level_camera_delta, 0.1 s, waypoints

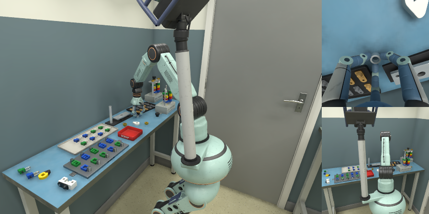R -167 579 1316, 0 100 0, -100 0 -6, 24, tips 0 -20 147, 18 10 147, -17 10 147. Base. Camera 597, 1 36 93, 100 -3 0

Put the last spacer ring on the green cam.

R500500500500500500483t500509496i487493493m513493494 B500499500
